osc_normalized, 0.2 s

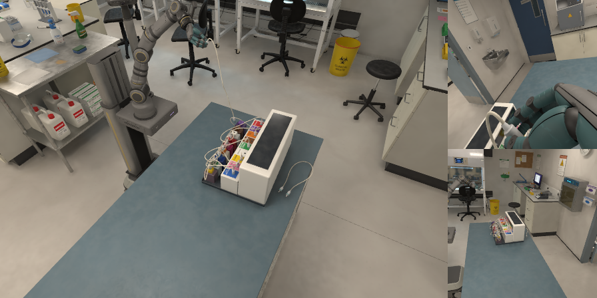R 512 61 1424, 86 20 -47, 13 -98 -17, 8, tips 13 28 104, 20 49 105, 6 49 105. Base. Camera 1172 -936 1977, -34 60 -72, 87 49 -1

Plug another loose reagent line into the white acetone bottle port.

[-0.005, 0.021, -0.002, -0.001, 0.000, 0.014, 1.00, 0.000, 0.000, 0.000, 0.000, 0.000, 0.000, 0.000, 0.000, 0.000, 0.000, 0.000, 0.000]
